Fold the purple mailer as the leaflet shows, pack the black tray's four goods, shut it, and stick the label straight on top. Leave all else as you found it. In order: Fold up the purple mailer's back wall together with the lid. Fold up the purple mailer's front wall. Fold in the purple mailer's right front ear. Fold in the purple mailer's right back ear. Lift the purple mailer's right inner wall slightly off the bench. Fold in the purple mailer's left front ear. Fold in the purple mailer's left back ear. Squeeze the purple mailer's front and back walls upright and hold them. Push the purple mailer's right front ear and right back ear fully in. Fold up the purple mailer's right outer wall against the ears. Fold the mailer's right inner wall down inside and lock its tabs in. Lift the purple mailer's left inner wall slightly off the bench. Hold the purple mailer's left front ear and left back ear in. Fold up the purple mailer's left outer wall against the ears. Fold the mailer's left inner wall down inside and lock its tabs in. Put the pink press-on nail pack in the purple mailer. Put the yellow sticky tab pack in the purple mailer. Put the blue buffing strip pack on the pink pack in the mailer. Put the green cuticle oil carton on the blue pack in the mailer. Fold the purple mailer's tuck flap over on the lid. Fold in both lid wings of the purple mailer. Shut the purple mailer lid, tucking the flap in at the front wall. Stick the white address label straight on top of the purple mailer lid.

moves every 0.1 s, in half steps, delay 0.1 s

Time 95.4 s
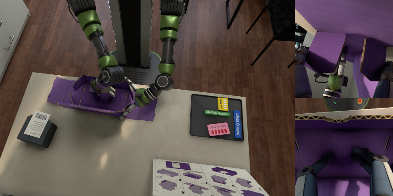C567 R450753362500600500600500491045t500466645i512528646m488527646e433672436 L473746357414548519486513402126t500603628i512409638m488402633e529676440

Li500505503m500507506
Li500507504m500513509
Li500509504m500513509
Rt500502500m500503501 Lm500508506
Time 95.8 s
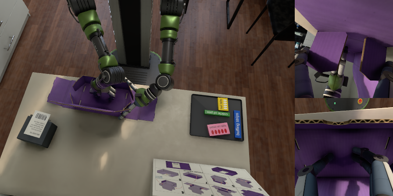C567 R450753362499600500600501491045t500466645i512528646m488527646e433672436 L473745357415548520485514402126t500603628i512415641m488408638e529676439

Ri500502501 Lt500495505m501502501
Rt500501500 L492502504497504500500i500498499m502499499
hold
Li500494497
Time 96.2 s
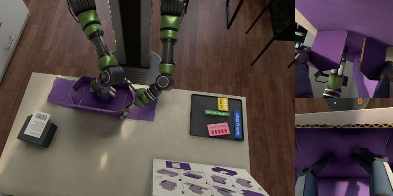C567 R450753362500600500600500491045t500466645i512528646m488527646e433672436 L473745357414548520485514402126t500602628i512416641m488407637e529676439

Rt500502501 Li500495498m500502501
L492502504
L490502500m500503502
Rt500502500 L490502497i500501501
L489502494
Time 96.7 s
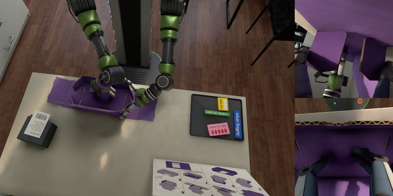C567 R450753362499600500600501491045t500466645i512528646m488527646e433672436 L473745357414548519486514402126t500602628i512411639m488407636e529676439

Rt500501500 L490502493
hold
hold
Rt500502501
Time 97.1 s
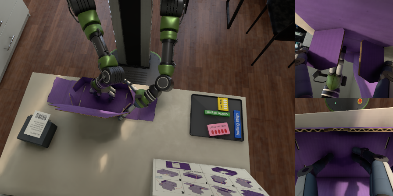C567 R450753362500600500600500491045t500466645i512528646m488527646e433672436 L473746355414548520485514402126t500601629i512411639m488407636e529676438

hold
Li500503501
Rt500502500 Li500502500
Li500506503m500507504
Rt500501500 Lt500490508i500511505m500513507
Li500514507m500512507
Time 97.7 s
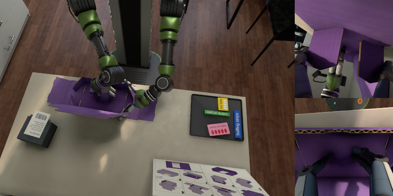C567 R450753362500600500600500491045t500466645i512528646m488527646e433672436 L473745355414548520485514402126t500601629i512414641m488409638e529676438

Li500514507m500508505
Rt500502501 Li500509506m501506504
L490502500t499495504i500507505m502505503
Lt499495504i500506504m502505503
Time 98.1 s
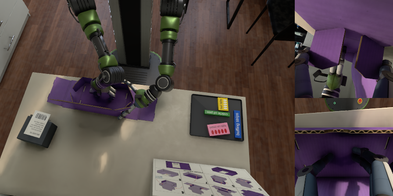C567 R450753362499600499600501491045t500466645i512528646m488527646e433672436 L473745356415548520485514402126t500598632i512415642m488411639e529676438

Rt500502500
R497518508501500498500
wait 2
L493502500
L496502499
L497502498
L500502497
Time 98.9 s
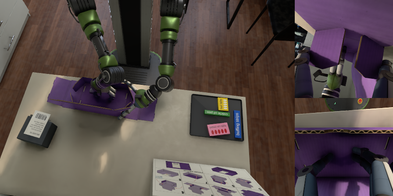C567 R450753362500600500600500491045t500466645i512529646m488527646e433672436 L473745356415548520484514402126t500598632i512415642m488411639e529676438

hold
Ri500501501m500502501
Rt500503501
Ri500500501
Rt500503500
hold
Rt500502500i500501501 Lt500499500i500501500m500507504
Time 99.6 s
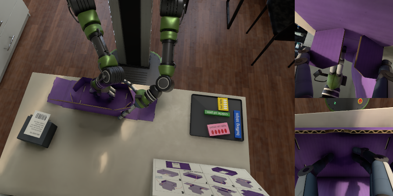C567 R450753362500600499600500491045t500466645i512529646m488528646e433672436 L473745356415548520484514402126t500597633i512415642m488411639e529676437

Rm500502501 Lt500492505i500497497m500510505
Rt500501501 Li500495496
L500502497t500494505i500497497m500509505
Rm500503501 Lt500496503i500501500
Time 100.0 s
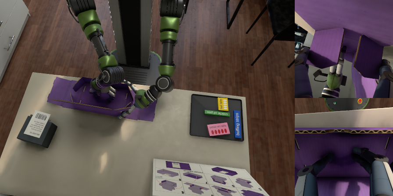C567 R450753362500600500600500491045t500466645i512529646m488528646e433672436 L473745355415548521484514402126t500595634i512412639m488412639e529676437

Rt500501500 Li500504502m501509505
Ri500502501 Li500504503m501509505
hold
hold
hold
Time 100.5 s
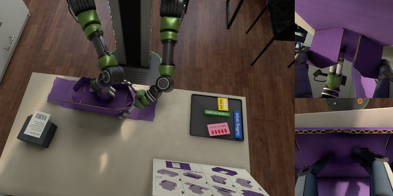C567 R450753362500600500600500491045t500466645i512529646m488528646e433672436 L473745355415548521484514402126t500594634i512415641m488412639e529676437

Ri500501501m500502501 Lt500487508i500504502m500506503
Lt500479511i500506503m500510506
Rt500502501 Li500508505
Lt500483509i500510506m501512507
L496504505t500486508i500514507m501515508
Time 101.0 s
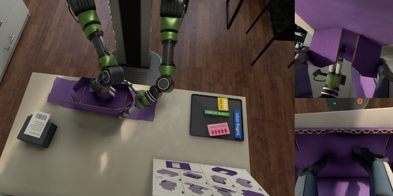C567 R450753362500600500600500491045t500466645i512529646m488528646e433672436 L474745355415548520485514402126t500589637i512414641m488410638e529676437

Li500517507m501515508
Rt500501500m500503501 Lt499486508i500515507m501514508
Ri500502501
hold
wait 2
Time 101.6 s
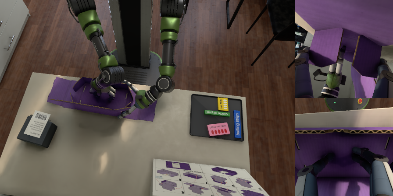C567 R450753362500600500600500491045t500466645i512529646m488527646e433672436 L474745355415548521484514402126t500591637i512416642m488411639e529676437

R497494508
R497470508i500501501
R498444506t500502500
R496428502498504499500t500501500i500502500m500502500
R480436500494522491500
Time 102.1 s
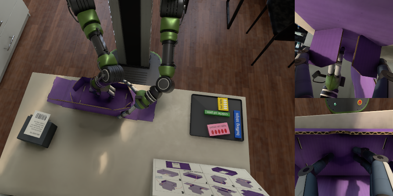C567 R450748363500600500600500491046t500467645i512530647m488530647e432673438 L474745355415548521484514402126t500590637i512415642m488411639e529676437

R470456497492532487500
R471476499494528488500
hold
hold
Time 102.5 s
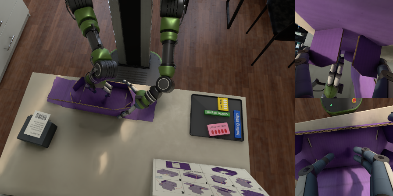C567 R446741362506600496597493478047t500468645i512532646m488531647e429673440 L473745355415548521484514402126t500590637i512416642m488411639e529676437

hold
hold
L499498502500500500500
hold
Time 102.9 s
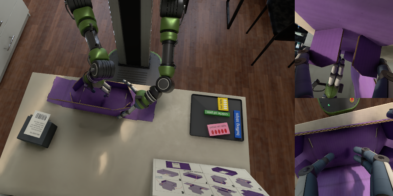C567 R446741362506600496597493477047t500468645i512532646m488531647e429673441 L474745355415548521484515402126t500590637i512416642m488412640e529676437

L499500502
hold
hold
R494498501498504499500 L499506504497502500500
R490496500496512495500 L498510506
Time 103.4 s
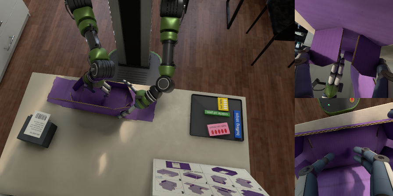C567 R446741362506600496597493476047t500468645i512532646m488531647e429673441 L474744355415548521484514402126t500589638i512416642m488412640e529676437

R471490499492530487500
R455482497488548479500
R442476497483560475500
R438472499483566472500
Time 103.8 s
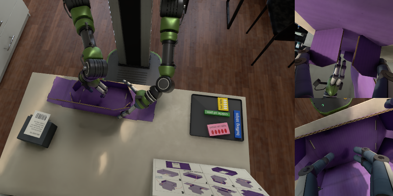C567 R441738361513598488589483457047t500468645i512532646m488531647e426674444 L474745355415548521484514402126t500590637i512416642m488412640e529676437

R436470502481568471500
R436468502481570471500
R435468504481570471500
R435466507483570472500
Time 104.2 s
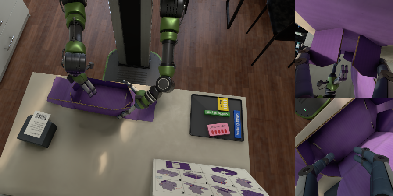C567 R430733361522593470559463428047t500468645i512532646m488531647e422676451 L474745355415548521484514402126t500590637i512416642m488412640e529676437

R435464507485570474500
R432462507486572475500
R424466511489572474500
R414476516493572475500
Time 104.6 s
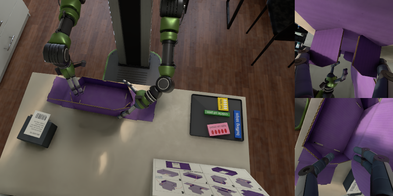C567 R419727362520587455522451415047t500468645i512532646m488531647e420676457 L474745355415548521484514402126t500590637i512416642m488412640e529676437

R404504526502570474500
R400532530509568472500
R419564529517560470500
R442584521523548472500
